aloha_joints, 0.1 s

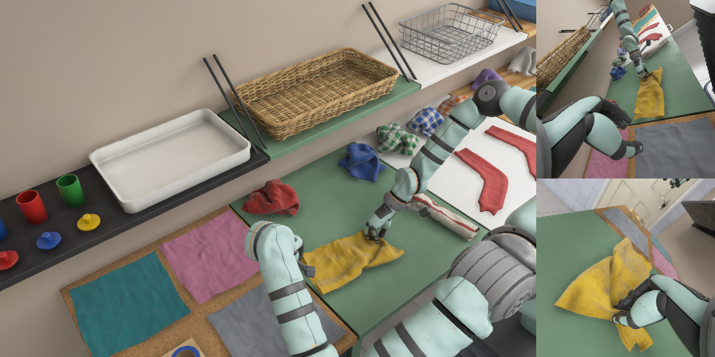R joints 98 24 -127 85 14 1 84, 456 23 13, 0 0 -100, 23 97 0, 0, tips 12 29 106, 20 38 104, 3 42 106. L joints 10 54 22 115 125 -116 5, 391 374 215, 0 0 -100, -57 82 0, 32, tips 13 -17 105, 18 -62 105, 3 -62 105. Torso joints 238. Base. Camera -129 776 1028, 63 -43 -65, -58 -81 -4
[0.183, 0.941, 0.388, 2.003, 2.178, -2.027, 0.080, 0.40, 0.013, -0.017, 0.105, 0.018, -0.062, 0.105, 0.003, -0.062, 0.105, 1.704, 0.417, -2.210, 1.491, 0.239, 0.010, 1.474, 0.00, 0.012, 0.029, 0.106, 0.020, 0.038, 0.104, 0.003, 0.042, 0.106, 0.238, 0.000, 0.000, 0.000]

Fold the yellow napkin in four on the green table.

[0.184, 0.941, 0.387, 2.002, 2.178, -2.028, 0.080, 0.40, 0.013, -0.017, 0.105, 0.018, -0.062, 0.105, 0.003, -0.061, 0.105, 1.697, 0.412, -2.209, 1.482, 0.238, 0.011, 1.473, 0.00, 0.014, 0.052, 0.097, 0.016, 0.029, 0.099, 0.003, 0.036, 0.102, 0.238, 0.000, 0.000, 0.000]
